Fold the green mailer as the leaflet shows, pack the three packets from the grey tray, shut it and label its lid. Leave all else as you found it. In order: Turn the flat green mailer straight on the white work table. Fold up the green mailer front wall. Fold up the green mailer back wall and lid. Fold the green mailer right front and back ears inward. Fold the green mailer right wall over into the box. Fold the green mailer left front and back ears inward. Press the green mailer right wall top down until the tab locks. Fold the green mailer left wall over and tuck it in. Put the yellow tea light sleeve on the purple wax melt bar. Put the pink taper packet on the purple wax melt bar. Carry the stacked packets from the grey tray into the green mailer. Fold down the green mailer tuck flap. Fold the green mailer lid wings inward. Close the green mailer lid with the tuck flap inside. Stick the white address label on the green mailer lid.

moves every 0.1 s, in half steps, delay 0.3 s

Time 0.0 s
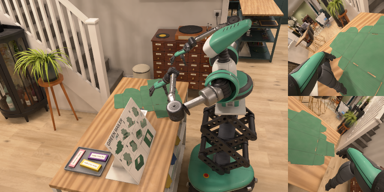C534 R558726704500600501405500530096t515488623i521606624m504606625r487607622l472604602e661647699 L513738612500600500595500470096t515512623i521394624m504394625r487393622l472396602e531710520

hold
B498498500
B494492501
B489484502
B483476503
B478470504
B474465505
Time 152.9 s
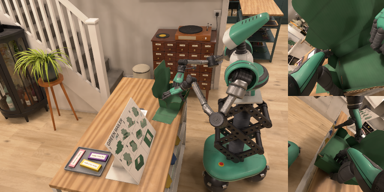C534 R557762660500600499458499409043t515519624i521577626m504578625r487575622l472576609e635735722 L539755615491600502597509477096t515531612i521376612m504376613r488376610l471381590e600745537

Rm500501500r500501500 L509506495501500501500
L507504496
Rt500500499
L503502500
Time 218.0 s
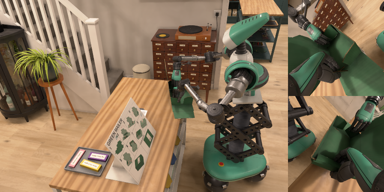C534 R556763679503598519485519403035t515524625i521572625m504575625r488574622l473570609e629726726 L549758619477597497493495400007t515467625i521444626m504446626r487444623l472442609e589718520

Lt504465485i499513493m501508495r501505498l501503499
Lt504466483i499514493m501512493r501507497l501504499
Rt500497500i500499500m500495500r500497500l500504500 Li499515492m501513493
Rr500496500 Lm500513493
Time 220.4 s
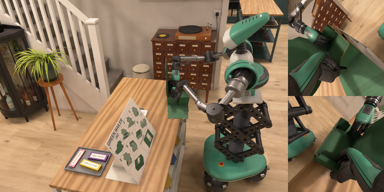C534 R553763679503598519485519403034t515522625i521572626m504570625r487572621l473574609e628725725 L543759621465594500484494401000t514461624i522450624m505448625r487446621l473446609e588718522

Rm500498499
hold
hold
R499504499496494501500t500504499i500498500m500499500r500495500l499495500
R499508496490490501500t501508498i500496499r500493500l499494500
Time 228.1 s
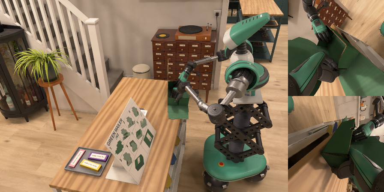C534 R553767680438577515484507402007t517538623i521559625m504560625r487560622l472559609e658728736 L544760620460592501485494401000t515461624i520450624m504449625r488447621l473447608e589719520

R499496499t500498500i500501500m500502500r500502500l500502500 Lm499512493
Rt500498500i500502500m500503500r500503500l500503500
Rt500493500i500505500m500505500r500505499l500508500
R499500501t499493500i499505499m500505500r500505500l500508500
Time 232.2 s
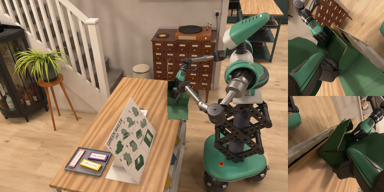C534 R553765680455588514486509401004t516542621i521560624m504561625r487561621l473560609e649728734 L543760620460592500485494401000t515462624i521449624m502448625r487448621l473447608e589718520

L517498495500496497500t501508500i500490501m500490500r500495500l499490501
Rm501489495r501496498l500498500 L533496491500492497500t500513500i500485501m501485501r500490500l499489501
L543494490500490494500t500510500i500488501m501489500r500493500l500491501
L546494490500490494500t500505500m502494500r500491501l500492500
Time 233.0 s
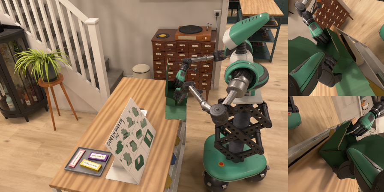C534 R553765680455588514486509401004t516542622i521560624m505560624r488560621l473559609e649727734 L550759617463593498490494401029t515476624i521432625m502432625r487436621l472433610e593716516

hold
Lt500498500i500502500m501502500r500504500l500503500
Lt500495500i500505500m501504500r500506500l500505500
Lm500504500r500506500l500505500
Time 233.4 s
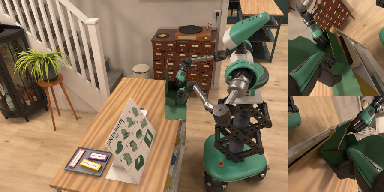C534 R553765680455588514486509401004t517542622i522560624m505560624r488560621l473558609e649727734 L556759615465594496496495400030t515476624i521431625m503431625r487431622l472428609e595715513

Lt500496500i500505500m500504500r500506500l500505500
Lt500497500i500505500m500504500r500506500l500505500
Lt500497500i500505500m500504500r500506500l500505500
Rt502524488r500497499l501500500 Lt500497500i500505500m500505500r500506499l500505500
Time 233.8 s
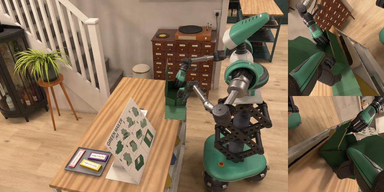C534 R553765680455588514486509401004t517542622i522560624m505560624r488560621l473558609e649727734 L556758616466594496496495400023t515472624i521435625m504434625r487436622l472433609e595715513

Lt500496500i500505500m500505500r500506499l500505500
Lt500496500i500506500m500505500r501505500l500505500
Lt500496500i500506500m500505500l500506500
Rm500489494l499499499 Lt500496500m500505500r500502500l500505500
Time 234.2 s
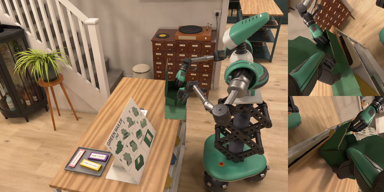C534 R553765680455588514486509401003t517542622i522560624m505560624r488560621l473558609e649727734 L556758616466594496496495400014t515469624i521441626m504439625r487444622l472439609e595715513

Lt499500500i500501499m500505500
Lt500494498i500507498m500501499r500503500l500504500
Lt502480492i499514494m500503497
Lt504469485i498520491m500505496
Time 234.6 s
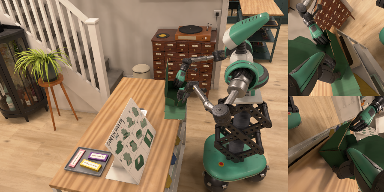C534 R553765680455588514486509401003t517542622i522560624m505560624r488559621l473558609e649727734 L556758616465594496496495400004t515465624i521445626m504446625r488449622l472446609e595715513

Rt501524489l501500500 Lt504468484i497522489m500506497
Li497524488r500501500l500501500
L499504499499502496500i497525488m501506497
L497506500499502493500t503472485
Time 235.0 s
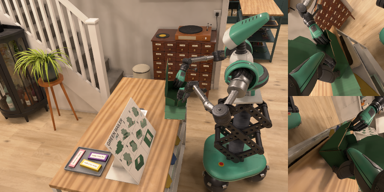C534 R553765680455588514486509401003t517542622i522560624m505560624r488559621l472558608e649728734 L556758616466594497496495400000t516460623i522445626m504450623r488451622l472450609e595715513

L493510501498500489500
L491514503498500489500
L490518501498500489500
L492520500498500489500
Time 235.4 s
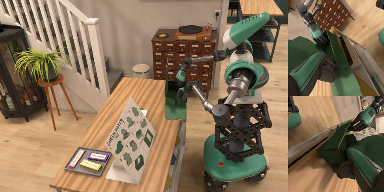C534 R553765680455588514486509401003t517542622i522561625m505560624r488560621l473559609e649727734 L556759616468595497495495400000t516459623i521446626m504450623r488452622l472451609e594715514

Rm500488494l501500500 L492522497t504470484i498522490m500505498r501505498
hold
Rl499500500
L494522497
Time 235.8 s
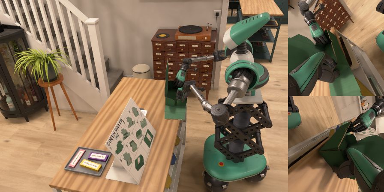C534 R553765680454588515486509401003t517542622i522561625m505560624r488560621l473559609e649727734 L556759617474597497495495400000t516460623i521447626m504450622r488452622l472451609e593716516

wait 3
Rt499517492i499489496m500490494
Rt499513494i499491497m500491495r500498499
Rt498510496i499493498m500492496
Rt498508497i499494498r500499500
Rt498506498m501493497
Ri500495499m501494497
Rt499506498i500496499
Rt499505498m500495498
R496502504496500501500t499503499i500497499m500496498l500501500
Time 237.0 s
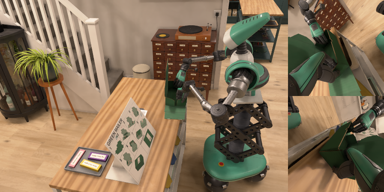C534 R553765680455588514486509401005t516541622i521561625m504560624r487560621l472559609e649728734 L556759617475597497495495400000t516460623i522447626m504450623r488453622l472451609e592716516

R496504504491498503500t499502500m500497499
R497506506487498507500i500498500
R497506506486498508500
R498506504484498506500t500503499l500501500
R497504506484498506500
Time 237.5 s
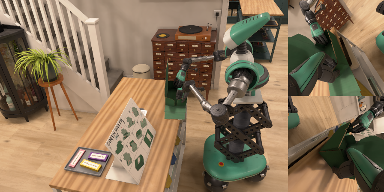C534 R553765680453588511487505401006t515540623i521561625m504560624r487560621l472560609e650728734 L556759617475597497495495400000t516460623i522447626m504450623r488453622l472451609e592716516

R497504506488500505500
R497504506494500503500m500497499
R497502503t501502499
Rr500498499
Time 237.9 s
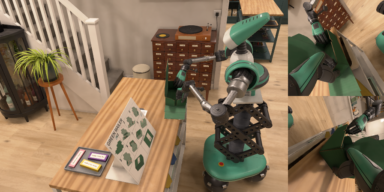C534 R553766680449586501488494401006t515540623i521561625m504561624r487561622l472561609e654728735 L555759617475597497495495400000t516460623i522447626m504450623r488453622l472451609e592717516

hold
Rm500497499
Rr500499499
hold
R497502503501502507500t501503499
R500504503502502514500m500496499r500499500
R500510503502500517500
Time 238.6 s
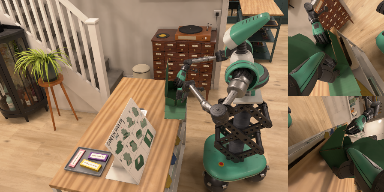C534 R553766680448586500489493401006t515539623i521561625m504561625r487561621l472562609e655729735 L555759617475597497495495400000t516460623i522447626m504450623r488453622l472451609e592717516

R497518503502500514500
R496524504502500511500 L497520497497500497500
R497532506502500511500t499504499i500498499l500500501
R496536507501498513500t499506499i500497499m500498500
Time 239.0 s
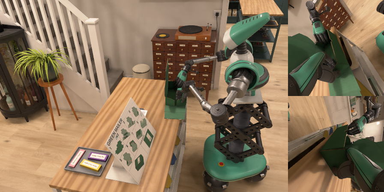C534 R553766680441581501489493401006t516539623i521560625m504560625r487561621l472561609e658728735 L555759617475597496495495400000t516460623i522447626m504450623r488454622l472451609e592717516

R497540508501498513500
Rl500498499
R498540507503496509500
R498538507 Lr500502499
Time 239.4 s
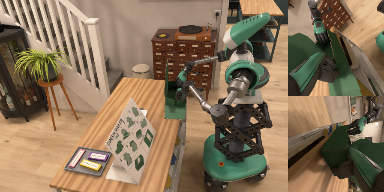C534 R552766680437578502487493401006t516537624i521559625m504559625r487560621l472561610e659729735 L555760616475597496496495400000t516460623i522446626m504450623r488454621l472451609e592717517

hold
Rt501506498
hold
hold
R498526507504492502500
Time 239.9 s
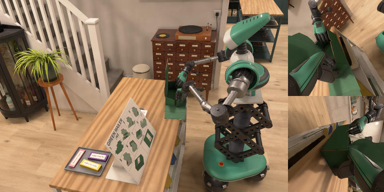C534 R552767680437578503487494401006t515538624i521559625m504559625r487560621l472560609e659729735 L555760616475597496496495400000t516460622i522446626m504450623r488454621l472451609e592717517

R500514506506492495500
R497502506503494489500
R497490503501498483500t501505499l500501500
R496484498504502477500t500501500i500499500m500499500l500501500
R495484494508506479500t500499500i500499500m500500499r500501500
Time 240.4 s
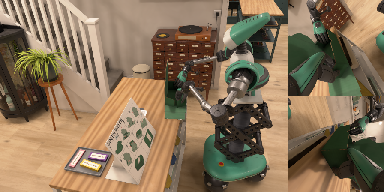C534 R553767680442581504488497401006t514538623i521560625m504559626r487560621l472560609e657729735 L555760617476597496496495400000t516460622i522446626m504450623r487454621l472451609e592717517

R493490496508506485500t500498500i500500499m500501500l500501500
Rt500498500i500501500m500502500r500502500l500502500
Rt500497500i500503500m500503500r500503500l500503500
Rt500493500i500506500m500506500r500506500l500506500
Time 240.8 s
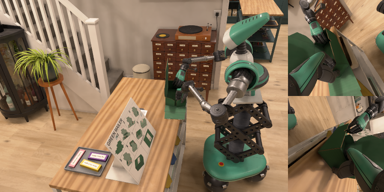C534 R552765680454589509486502401008t515537624i521560625m504560625r487561621l472561609e651728734 L554760617476597496495495400000t516460623i522447626m504450623r487454622l472451609e592717516

Rt500491500i500507500m500506500r500506500l500508500
Rt500492500i500504500
hold
hold
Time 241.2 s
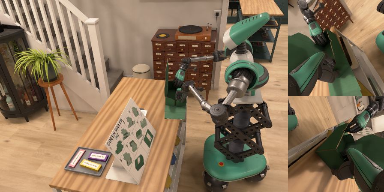C534 R552764680456589510485503401018t515532624i521565625m504565625r487566621l473566609e649728734 L554760617476597496495495400000t516460623i522447626m504450623r487454622l472451609e592717517

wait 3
R499502499
Li497523489m501506497
hold
hold
R506480497 L503506497
R511460498 L503500497
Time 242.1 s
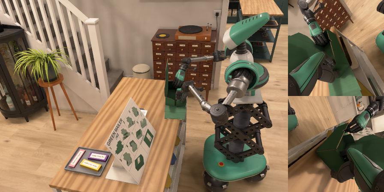C534 R552764680456589510485503401027t514526624i521568625m504568626r487569621l473571609e649728734 L554760617476597496495495400000t516460623i522447626m504450623r487454622l472451609e592717517

R514448498500500497500 L511498498499498499500
R516448496497498491500 L520498498500496500500
R519448494498498486500 L527500497500496500500
R517452492498498480500t501496501i500504501m500503500r500503500l500503500 L526500498499496501500t502477490i497517492m501505497r501502499
R513456485497498479500t501491501i500509501m500509500r500509500l500508500 L517500498t500492497i499506498m500502499r500501500
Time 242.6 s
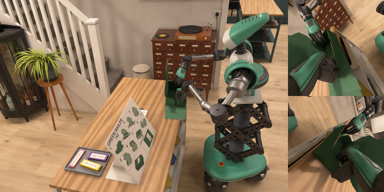C534 R554758679456589510485503401027t514526624i521568625m504568626r487569621l473571609e649726735 L555760617476597495496494400000t516460623i522447626m504450624r487454622l472451609e592716516

R508462476497498479500t500486500i500514500m500514500r501513500l500514500 Lt500501500i502499500m500499500r500499500l500499500
R501476463496500481500t500484500i500516500m500516500r501514500l500516500 Lt500502500i504499500r500498500l500498500
R495488453498500486500t500482500i500517500m500517500r500517500l500515498e454498480 Lt499502500i501499500m500498500r500497500l500497500
R489496447499500490500t500482500i500517500m500517500r500516500l500513496 Lt499502500i501498500m500497500r500497500l500497500
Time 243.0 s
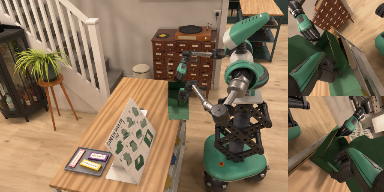C534 R558748677467594507487503401035t515522625i521572626m504572626r487572621l473574609e645723735 L560759616476597495499494400000t516460623i517446626m504450624r488454622l472451609e594716515

R488496446500502492500t500483499i500515499m500516500r500514500l500509496 L500494500t499506500i501494499m500493500r500492500l499493500
R486498447499502493500r500509500l500507496 L499458499501500499500t499512501i500486498m500487501r500486500l500484500
R488500449499500493500i500504499m500505499r500507500l499505497 L497424491504500499500t499512501i500487499m500486501r500482500l500484500
R488504449497500491500 L500428462516498499500t499507501i499492500r500488500
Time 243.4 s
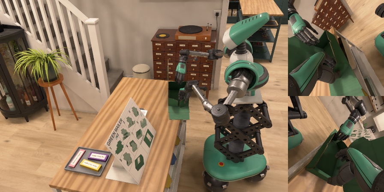C534 R557745669477597506488503401079t515500625i521594626m504594626r488593622l473594607e636723731 L560759616476597494499494400003t517463623i521443627m504447624r488451622l473448609e594716515

R489506453497500491500l499504498 L502458438526498498500i499498501r500492500l500494500
R493504469 L503482448521498497500i500501500r500497500
R499502487501500499500 Li500501500m500499501e531484477
R500502500 L500500500e508526500
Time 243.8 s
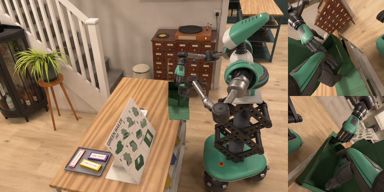C534 R555745658483598505487503401096t515490624i521604625m504604625r488604622l473599605e627724725 L560748614477597499499498400029t515475624i521430625m504432625r488433622l472431609e595710511

Le507544507
Le508548509
L501500499e509554513
Le512560516
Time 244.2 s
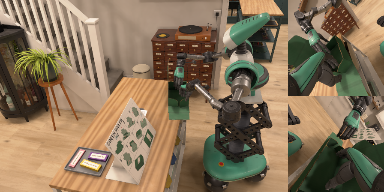C534 R554746654485599505487503401096t515489624i521604625m504604625r488605622l472603603e624724722 L560746607478597508500508400030t515476624i521431626m504430625r488430622l472428610e604704504

Le512566522
Le515572527
Le517578536
R499506499499500499500 L502500487506500500500t500505500i500495500m500495500r500495500l500495500e536560521
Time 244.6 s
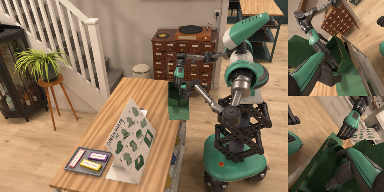C534 R554746654485599505487503401096t515489624i521604625m504604625r488605622l472603603e624724722 L560746607478597508500508400030t515476624i521431626m504430626r488430622l472428610e606714506

R499522496499500496500 L506504459517500498500t500511500i500490500m500490500r500489500l500490500e574538494
R499536490499502493500 L508506435527498497500t500512500i500488500m500489500r500488500l500489500e608528481
R497542491499502490500 L509508418534496496500e628534493
R499548496499500490500 L512510413538496497500
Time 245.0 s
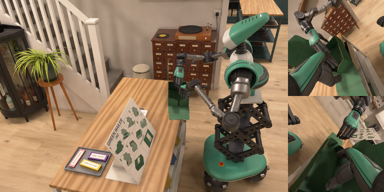C534 R554746654485599505487503401096t515489623i521604625m504604625r488605622l472603603e624725722 L560746607478597509500509400033t515477624i521429626m504429626r487429622l472427610e610728512

R500554500499500490500 L527526426540496499500
R499554501499500490500 L547540448538496500500
R499554501498500489500 L569556474535494500500
R500550500499500490500 L580564492533494500500
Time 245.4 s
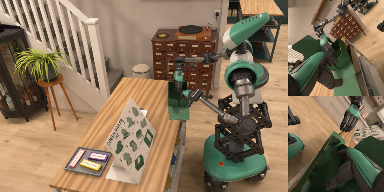C534 R553755653492600504486503401096t515489623i521604625m504604625r488605622l472603603e624727720 L562748592480593530502531405055t515488624i521418626m504418626r487417622l472416610e634736511

R500534500499500493500 L575574510528496501500
L562582519524498502500
L541592530520500501500
L526592533516502499500
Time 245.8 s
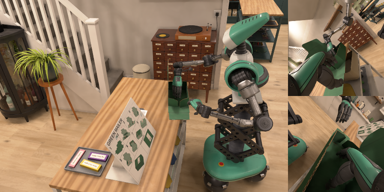C534 R554766653500600503487503401096t515489623i521604625m504604625r488605622l472603603e624730718 L574758586478583552506554416056t515488624i521418626m504418626r487417622l472416610e663742523

R500500500 L512562527
L505526512
hold
hold
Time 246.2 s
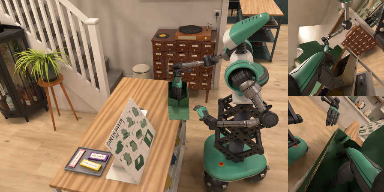C534 R554767653501600503487503401096t515489623i521604625m504604625r488605622l472603603e624731717 L583775591477574564506566425056t515488624i521418626m504418626r487417622l472416610e674744535

hold
hold
hold
R500498500
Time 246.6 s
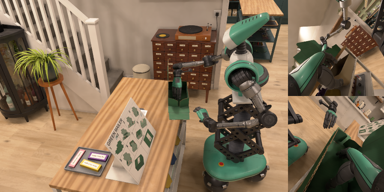C534 R554767653501600503487503401096t515489623i521604625m504604625r488605622l472603603e624731717 L584778593478573564506567426056t515488624i521418626m504418626r487417622l472416610e674745536

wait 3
R495500513500494500500t500508501i500493501m500494500r500496500l500496502 L498532504
R492500524500490500500t500513501i500487501m500489500r500490500l500492504 L498566507
R492502521t500506501i500497500m500499500r500493500l500495502 L498584510
R497506508t500516501i500493500m500497500r500493500l500495502 L495582510
R499512501t500502499i500498499m500495500r500498500l501500500 L478568509500498500500
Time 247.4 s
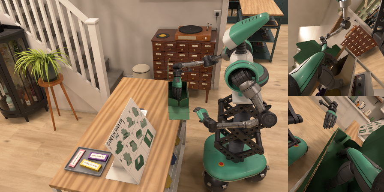C534 R553767654501600503488503401095t515492624i521602625m504602625r488603622l472602604e624731717 L584780593478573564506567426056t515488624i521418626m504418626r487417622l472416610e673745536

R500518500t500500499m500495500r500496500l500498501 L459548508500496500500
R500520500t500500499i500499500r500498500 L437516509499494501500
R501526501t500498500i500500501m500497501 L430490507499492501500
R500528503m500497501 L450464505
